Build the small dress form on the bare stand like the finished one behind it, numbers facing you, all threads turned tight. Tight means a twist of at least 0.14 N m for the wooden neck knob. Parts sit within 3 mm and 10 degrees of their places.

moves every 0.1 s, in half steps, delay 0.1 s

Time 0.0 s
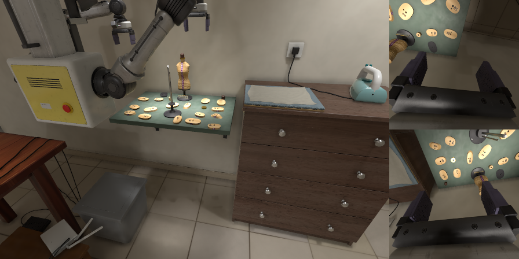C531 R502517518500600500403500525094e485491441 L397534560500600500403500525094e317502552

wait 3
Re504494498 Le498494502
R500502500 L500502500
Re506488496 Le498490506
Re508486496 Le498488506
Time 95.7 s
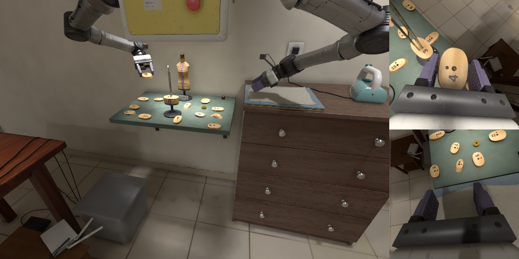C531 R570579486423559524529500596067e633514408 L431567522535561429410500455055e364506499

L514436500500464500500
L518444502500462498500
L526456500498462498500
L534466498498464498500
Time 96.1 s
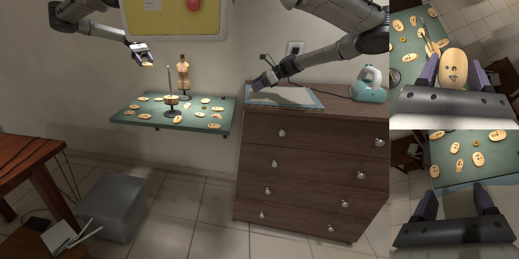C531 R570579486423560524529500596067e633514408 L434552522554561442426500432055e356497492

L546476494500464498500
L560482492500462498500
L574494490498464498500
L586504488498466498500
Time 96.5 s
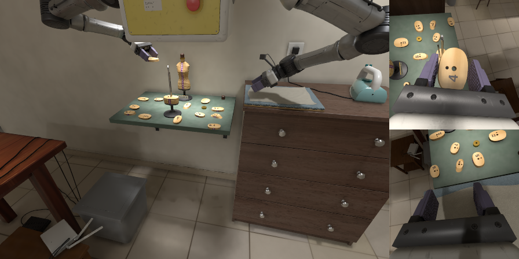C531 R570579486423560524529500596067e633514408 L443547520568560458448500415055e353494489

L580512486500468498500
L566516488500474498500
L544516492500482500500
L526514496500488500500
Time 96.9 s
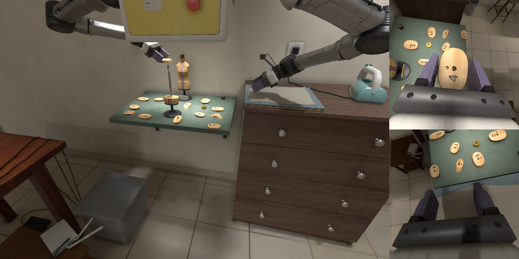C531 R570579486423560524529500596067e633514408 L460549517577559475469500405055e356499491

L510508500
hold
hold
hold
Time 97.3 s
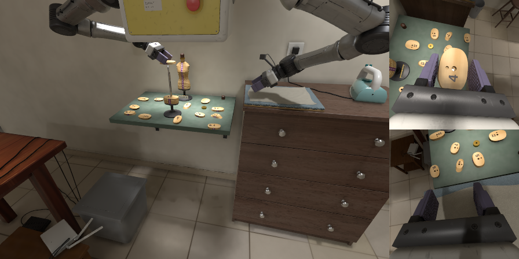C531 R570579486423560524529500596067e633514408 L464550517578559479474499403055e357501493

L500504498
L498508498
L498512500
L500512500
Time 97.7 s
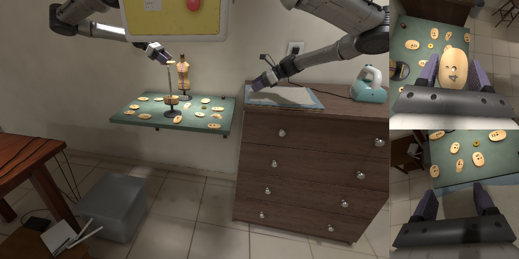C531 R570579486423560524529500596067e633514408 L463551517578559479474500403055e357501492

L502512500
L500512500
L500508500
hold
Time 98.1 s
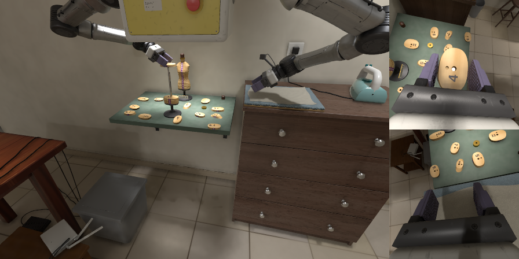C531 R570579486423560524529500596067e633514408 L463554517578559479474500403055e357502493

hold
hold
L498502500
L498506502
L500512502
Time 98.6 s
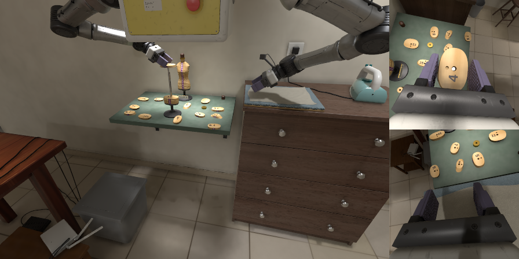C531 R570579486423560524529500596067e633514408 L463555517578559479474500403055e357502493

L500516500
L500512498
hold
hold
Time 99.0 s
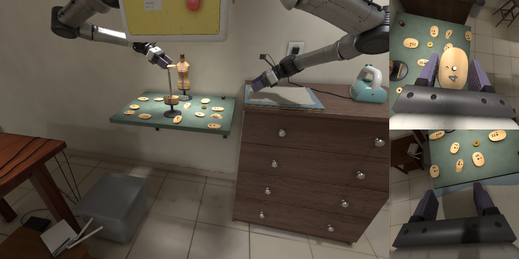C531 R570579486423560524529500596067e633514408 L463557517578559479474500403056e358503493

hold
L500522502e504504504
L500550500e510516506
L500576500
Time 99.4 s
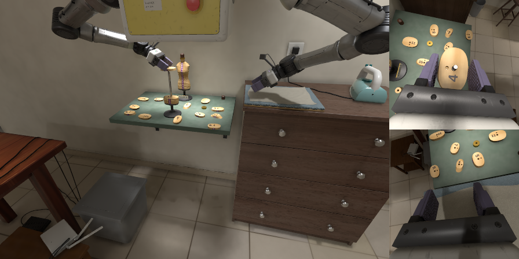C531 R570579486423560524529500596067e633514408 L463561517578559479474500403055e358504493

L500592500
L500602500
L500604500
L500594500
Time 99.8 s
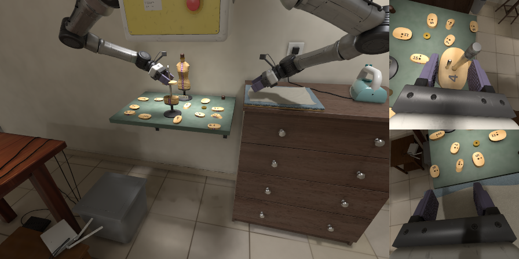C531 R570579486423560524529500596067e633514408 L463581517578559478474499403055e363514493

L500580500
L500558500
L500538500502500500511
L500518500
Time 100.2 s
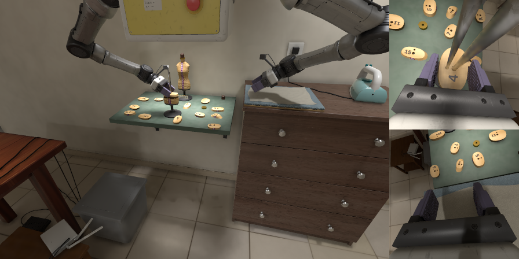C531 R570579486423560524529500596067e633514408 L463596517578559479474500403055e368524492

L500506500
hold
L500500500
hold
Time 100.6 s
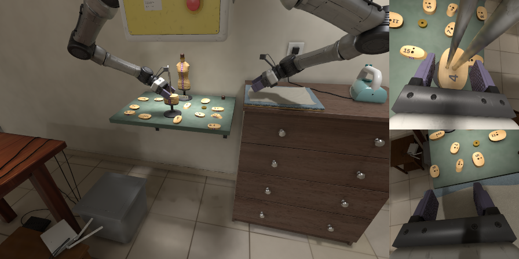C531 R570579486423560524529500596067e633514408 L463598517578559479474500403066e369526492

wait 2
R486510514498500494500 L478490506
R470520532496498490500 L454480512
R450516552496498486500 L436474518500500502500
R442506564496498482500 L438474518
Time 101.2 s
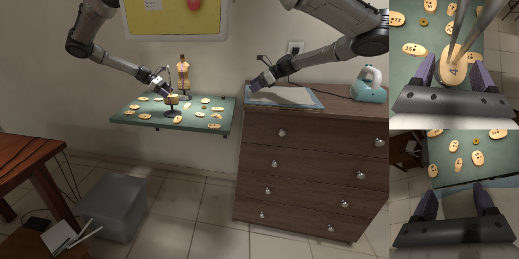C531 R567581489425563522529500596067e632517412 L459596518578559479474500403066e366523490

R440498572494494478500 L454480516500498504500
R440500576494490474500 L472488512
R446508580494488472500 L488494508
R450518582494488472500 L496500502500500502500
